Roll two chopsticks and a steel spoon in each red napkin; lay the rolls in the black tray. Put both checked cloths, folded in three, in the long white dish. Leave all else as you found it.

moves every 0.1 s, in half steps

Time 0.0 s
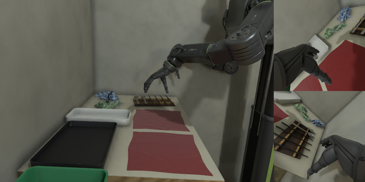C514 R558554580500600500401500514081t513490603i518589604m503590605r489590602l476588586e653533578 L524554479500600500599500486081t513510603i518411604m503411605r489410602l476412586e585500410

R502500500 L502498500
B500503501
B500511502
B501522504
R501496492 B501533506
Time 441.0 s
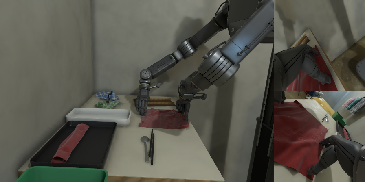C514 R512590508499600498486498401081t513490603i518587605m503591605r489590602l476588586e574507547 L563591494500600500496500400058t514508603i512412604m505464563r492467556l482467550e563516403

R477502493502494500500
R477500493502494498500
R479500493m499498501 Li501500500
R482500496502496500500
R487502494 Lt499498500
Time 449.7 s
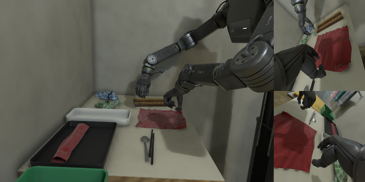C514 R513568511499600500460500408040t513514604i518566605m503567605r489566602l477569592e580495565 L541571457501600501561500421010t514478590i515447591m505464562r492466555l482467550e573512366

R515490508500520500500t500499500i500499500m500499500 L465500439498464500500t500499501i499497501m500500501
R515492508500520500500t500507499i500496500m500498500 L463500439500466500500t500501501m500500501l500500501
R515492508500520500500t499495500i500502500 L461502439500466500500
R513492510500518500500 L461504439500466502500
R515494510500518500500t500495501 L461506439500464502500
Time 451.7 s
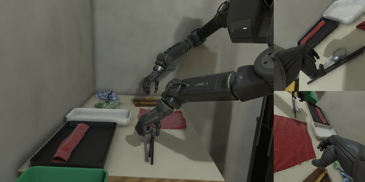C514 R522565518500600501421501438037t513514605i518564605m503564605r489565602l477566592e594491574 L512582414501600501600499499011t514477590i514444592m505463562r492467556l482467550e583513360

L499514496500496500500
R504500500
hold
hold
hold
L502504500500500502500t500499500i500501500
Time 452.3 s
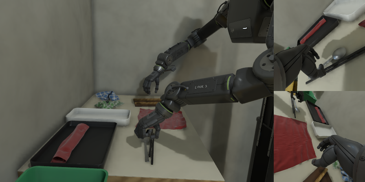C514 R522565519500600501420500440037t513514605i518564605m503564605r489565602l477566592e594491574 L511585414501600501600499501011t514477590i514444592m505463562r492467556l482467550e583514361

L500510500t500497499i500504499m500500499r499499499l500500499
L500516500500500504500t500498500i500502500m501500500r500499500l501500500
L498518500500500504500i500502500m500499500
L500520502500500504500t500497499i500503499m500500499r500500499l500500499
L498520500500500504500t500501500i500501500m499500500r499500500l500500501
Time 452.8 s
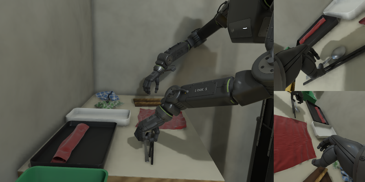C514 R522565519500600501420500440037t513514605i518564605m503564605r489565602l477566592e594491574 L511588414498600500600502501007t514474590i515447591m505463562r492466555l482467550e583515363

L500518500500500504500t500499499i500503499r500500499l500500499
L500516500500498504500t500500501i500499501m500500501r500500501l500500501
hold
Lt500500501
hold
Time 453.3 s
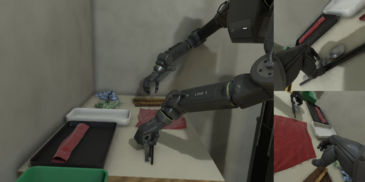C514 R522565519500600501420500440037t513514605i518564605m503564605r489565602l477566592e594491574 L510591414496600500600504502006t514474591i515447592m505463562r492466556l482467550e584517365

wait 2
L500500500
L500502500
hold
L502502498
hold
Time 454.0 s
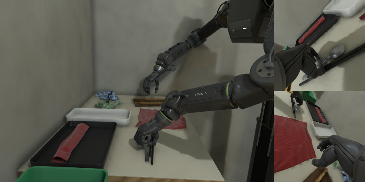C514 R522565519500600501420500440037t513514605i518564605m503564605r489565602l477566592e594491574 L510592414496600500600504502006t514474591i515447592m505463562r492466556l482467550e584517365

L502502498
hold
L502502500
hold
L502502500
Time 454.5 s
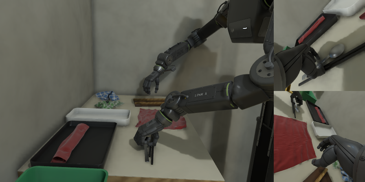C514 R522565519500600501420500440037t513514605i518564605m503564605r489565602l477566592e594491574 L510592414496600500600504502006t514474591i515447592m505463562r492466556l482467550e584517365

hold
L502502498
hold
hold
hold
